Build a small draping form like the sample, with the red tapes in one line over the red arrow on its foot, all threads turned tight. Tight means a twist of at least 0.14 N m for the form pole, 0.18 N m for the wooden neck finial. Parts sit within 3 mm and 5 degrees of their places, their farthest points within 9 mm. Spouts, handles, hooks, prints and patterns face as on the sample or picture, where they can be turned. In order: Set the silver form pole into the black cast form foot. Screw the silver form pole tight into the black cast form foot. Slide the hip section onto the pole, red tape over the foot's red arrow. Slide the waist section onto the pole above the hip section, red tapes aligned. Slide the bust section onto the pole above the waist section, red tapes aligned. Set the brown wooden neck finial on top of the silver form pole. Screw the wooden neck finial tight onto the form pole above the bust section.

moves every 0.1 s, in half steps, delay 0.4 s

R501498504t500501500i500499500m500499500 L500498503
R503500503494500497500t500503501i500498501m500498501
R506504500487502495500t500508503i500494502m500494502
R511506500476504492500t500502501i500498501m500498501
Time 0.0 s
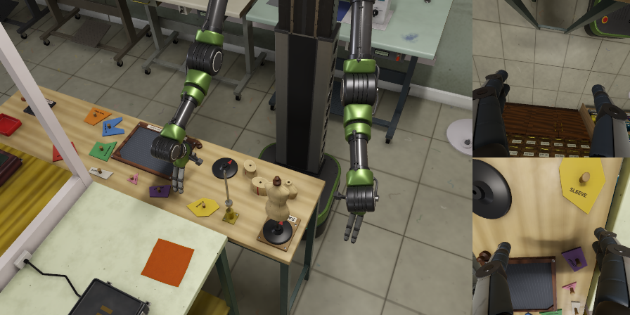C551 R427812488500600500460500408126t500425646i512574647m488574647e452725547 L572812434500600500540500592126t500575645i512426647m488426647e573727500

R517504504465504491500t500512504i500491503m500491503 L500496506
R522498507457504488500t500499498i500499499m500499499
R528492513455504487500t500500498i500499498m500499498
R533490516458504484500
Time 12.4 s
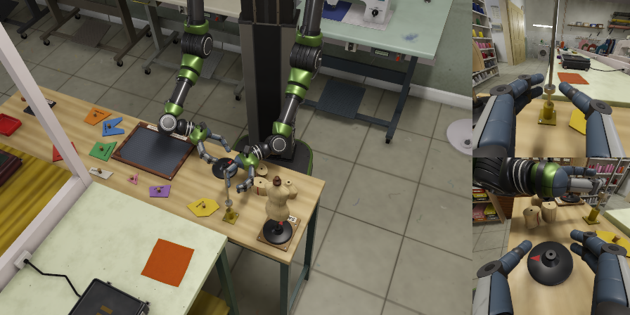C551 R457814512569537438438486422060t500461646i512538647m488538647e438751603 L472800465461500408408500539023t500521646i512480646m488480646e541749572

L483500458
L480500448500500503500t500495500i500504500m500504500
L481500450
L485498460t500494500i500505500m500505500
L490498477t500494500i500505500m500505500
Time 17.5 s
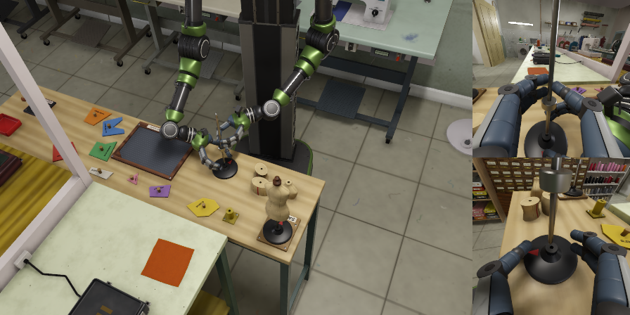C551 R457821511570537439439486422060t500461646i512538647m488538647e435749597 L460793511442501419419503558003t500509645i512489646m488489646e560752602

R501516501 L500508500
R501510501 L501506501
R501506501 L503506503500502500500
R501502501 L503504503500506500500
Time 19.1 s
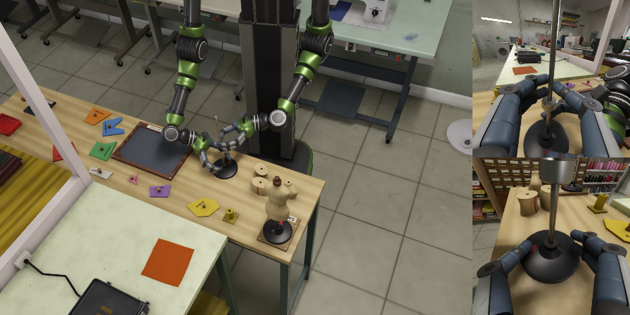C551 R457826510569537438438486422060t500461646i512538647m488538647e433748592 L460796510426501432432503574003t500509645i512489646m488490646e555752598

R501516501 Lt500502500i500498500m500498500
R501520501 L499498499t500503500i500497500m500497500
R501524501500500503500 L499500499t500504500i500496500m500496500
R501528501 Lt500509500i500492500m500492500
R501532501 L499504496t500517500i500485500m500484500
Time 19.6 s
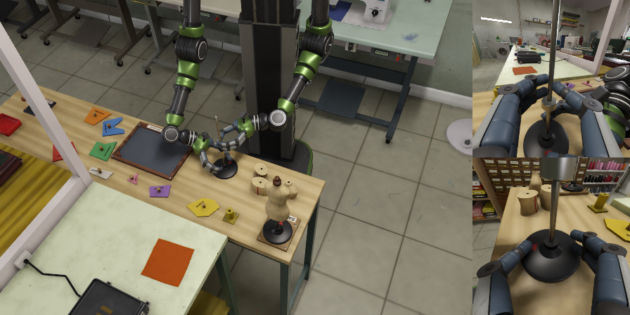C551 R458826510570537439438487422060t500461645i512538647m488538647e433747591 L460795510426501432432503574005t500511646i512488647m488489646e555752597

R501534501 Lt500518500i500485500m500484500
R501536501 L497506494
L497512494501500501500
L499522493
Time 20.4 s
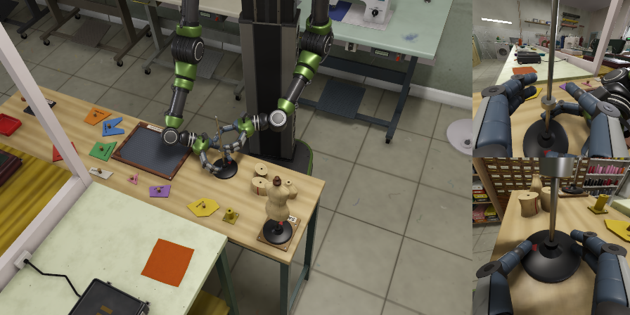C551 R457827510571534438439487422060t500461645i512538647m488538646e430744585 L460797510426500432432502574046t500532646i512470647m488469646e553752596

L482520451501490501500
Rt500500501 L479508433501486499500
L481504426501486499500
L499504433501486499500
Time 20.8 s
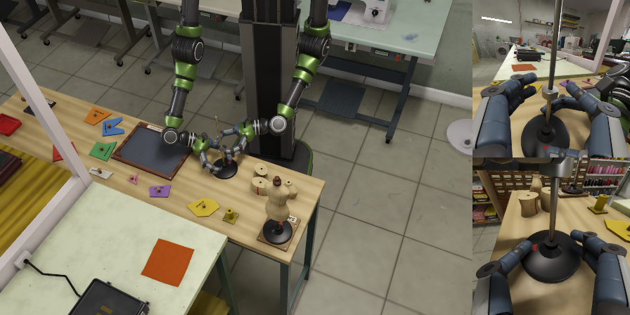C551 R457827510571534438439487422060t500461645i512538647m488538646e430745585 L460803509427499432432500573046t500532646i512469647m488469646e550752591

L519504450501486499500
L533504494501484499500
Rt500500501 L538504533501484499500
Rm500502501 L539504557501484501500t500494499
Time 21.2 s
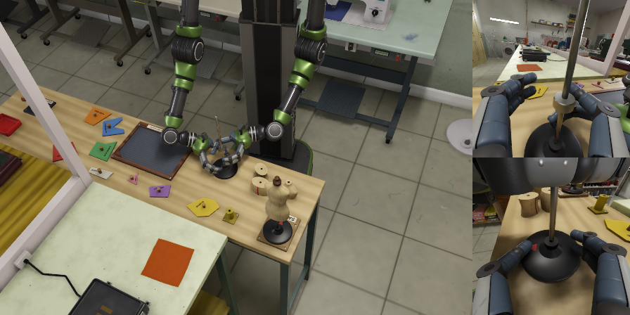C551 R457827510571534438439487422060t500461645i512538647m488538646e430745585 L458804499432499427427500568046t500532646i512469647m488469646e546752584

L534504564501488501500t500492499
Rm500503501 L510504553500492500500t500489499
L482504528t500488498
L467504473t500487498
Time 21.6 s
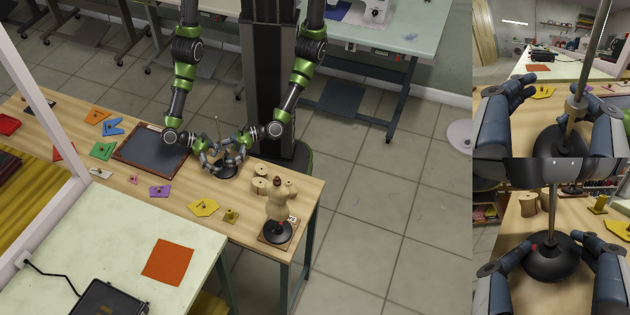C551 R457827510572533438439487422060t500460646i512538647m488537646e430744585 L462804501439500421421500561054t500540646i512469647m488469646e550752590

L464504425t500490498
L484502412
L509504432
L528504486t500499500
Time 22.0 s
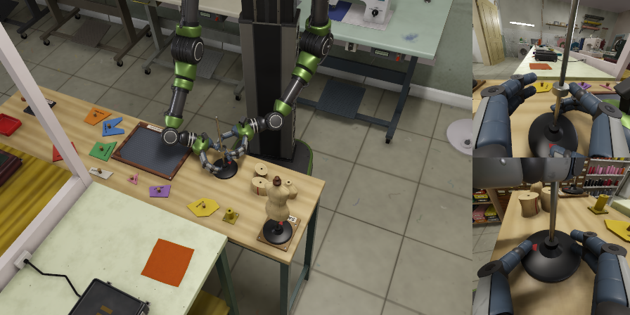C551 R457827510571534439439487422059t500461646i512538647m488538647e430744585 L462804507442499418418500558045t500531645i512469647m488469646e552753594

L534504531t500498500
L536506557
Rt500501500m500504501 L533506565
L510506553t500490499
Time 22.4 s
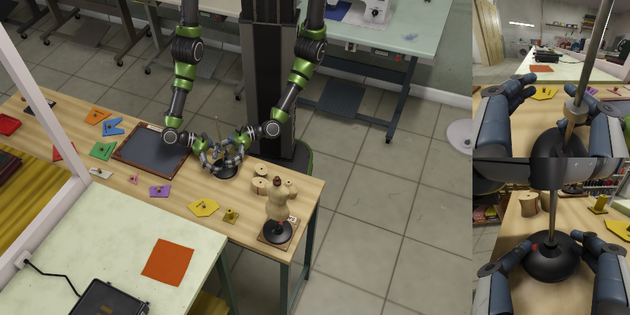C551 R457827510572533439439487422060t500460646i512538647m488537647e430745585 L460804497442499418418500558046t500532645i512469647m488469646e547752587

Rt500501500m500504500 L485506528t500488498
Rm500504500 L467504476t500486498
L465504426t500489498
L485502413
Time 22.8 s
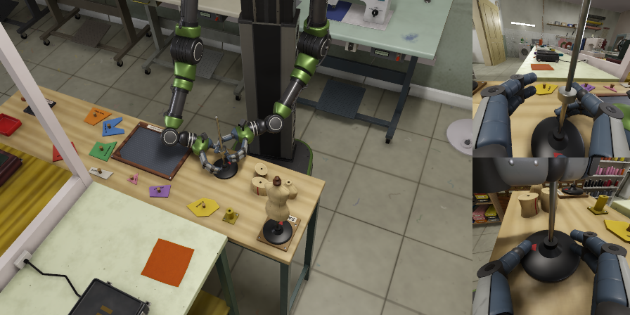C551 R457827510571533438439487422060t500461646i512538647m488537647e430744585 L463804506443499418418500557052t500538646i512469647m488469646e553752594

L510504434t500496499
L526506487t500498500
Rm500503501 L534506531t500498500
L537506555t500496500
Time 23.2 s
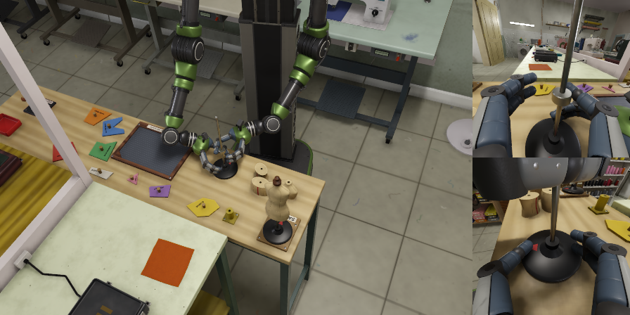C551 R458827510571534439439487422059t500462645i512538647m488539646e430744585 L459804500442499418418500558040t500527645i512469647m488469646e548752588

L533506565t500493499
L512506554t500490498
Rm500504501 L485506530t500488498
L467506476t500486497
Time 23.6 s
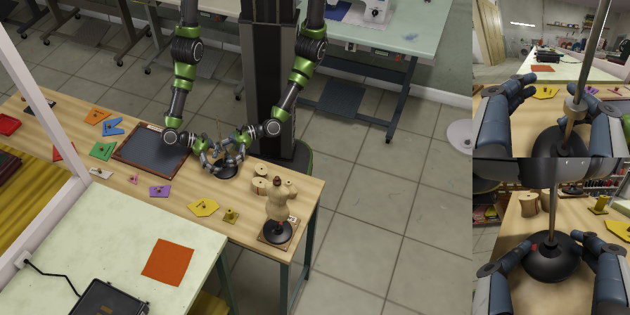C551 R457827510572533439439487422060t500460645i512538647m488537646e430744585 L462804501443499418418500557050t500536646i512469647m488469646e550752591

L465504426
Rt500499501 L485504413
L510504434
L526506487t500499500
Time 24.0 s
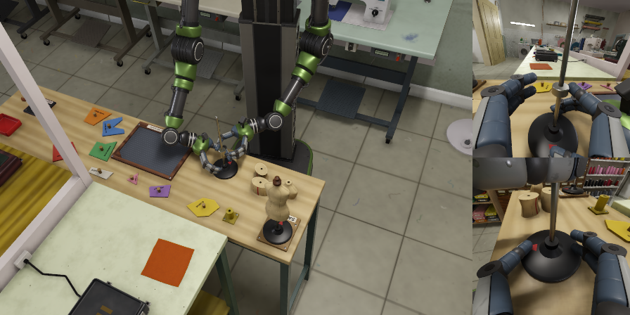C551 R458827510571534439439487422059t500462645i512538647m488539647e430744585 L462804507442499418418500558044t500530645i512469647m488469646e552753594

L533504533t500498500
L537506558t500496500
L534506567
L510506556t500490499
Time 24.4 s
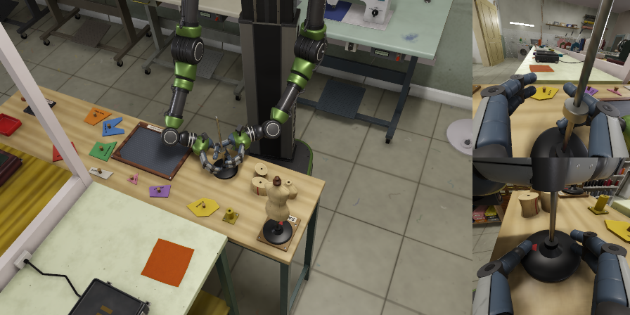C551 R457827510572533439439487422060t500461646i512538647m488537647e430744585 L460804497442499418418500558044t500531645i512469647m488469646e547752587

Rm500505500 L483506529t500488498
L467506476t500487498
Rt500499500 L465504426t500490498
Rt500498500 L485504413
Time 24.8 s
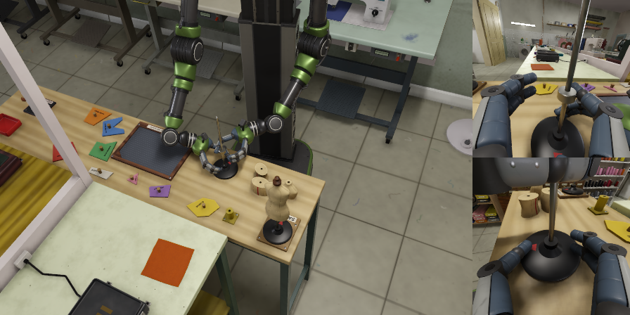C551 R458827510572533439439487422059t500461646i512538647m488538647e430744585 L464804506443499418418500557051t500537646i512469647m488469646e553752594

L508504435t500497499
Rm500503501 L526506487t500499499
L533504533t500498499
Rt500499501 L536506560
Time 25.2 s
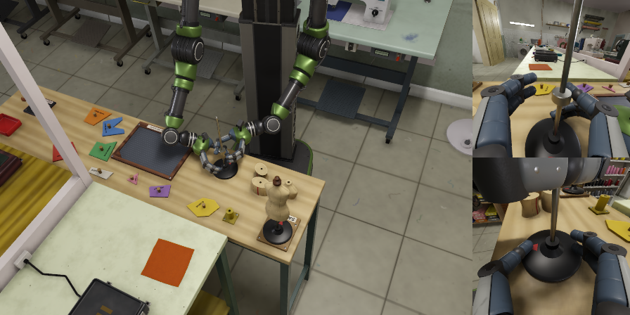C551 R458827510572534439439487422059t500462645i512538647m488539646e430744585 L459804500442499418418500558040t500526645i512469647m488469646e548752588

L532506568t500493499
Rt500500501 L510506556
L486506538t500489499
Rm500505501 L473506524t500487498
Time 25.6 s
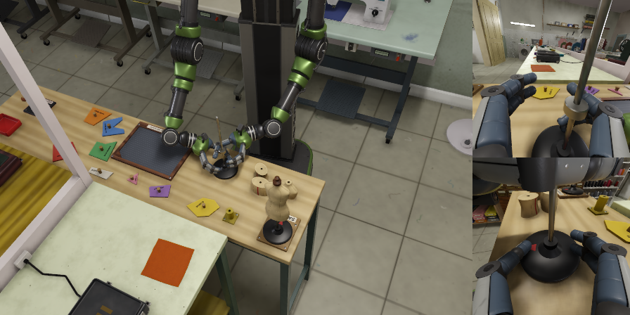C551 R458827510572533439439487422060t500460645i512538647m488537646e430744585 L462804501443499418418500557049t500536645i512469647m488469646e550752591

Rm500504500 L475504515
L483504508t500495499
Lt500503501
Lt500506501
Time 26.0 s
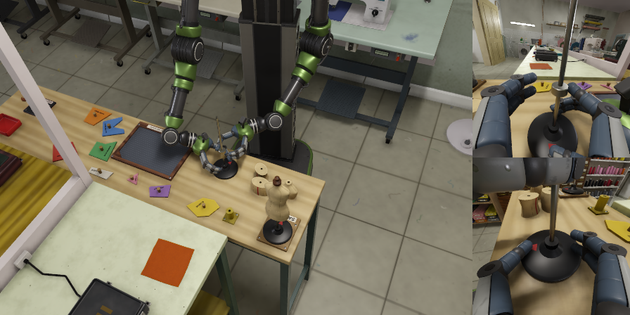C551 R458827510572534439439487422059t500461646i512538647m488538647e430744585 L462804508443499418418500557043t500529645i512469647m488469646e553752595

Lt500507501
hold
hold
hold
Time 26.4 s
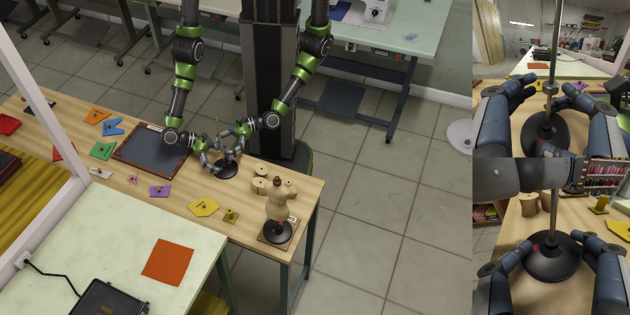C551 R458827510572534439439487422059t500461646i512538647m488538646e430744585 L460804510442499418418500558041t500527645i512469647m488469646e553752594

hold
L495506491
Rt500497501 L493508490
Rt500497500 L492508488
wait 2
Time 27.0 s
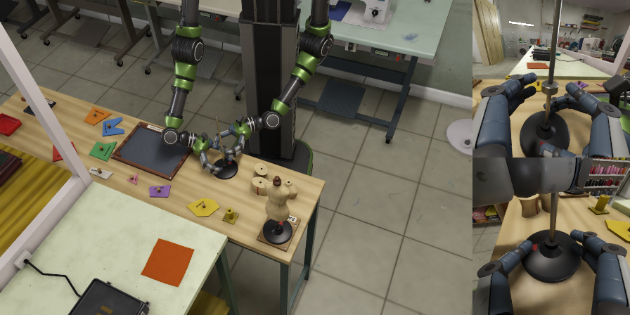C551 R458827510572534439439487422059t500461646i512538647m488538646e430744585 L460804510442499419419500558046t500532645i512469647m488469646e553752594

hold
Rm500504501 L498502491
L498502474
L498502453
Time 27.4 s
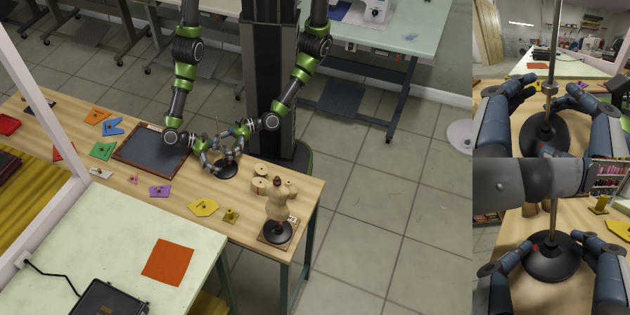C551 R458827510572534439439487422060t500461645i512538647m488538646e430744585 L459805509442499419419500558046t500532645i512469647m488469646e552752593

L493502433
Rt500497501 L493502425
Rm500504501 L506504432
L520504451
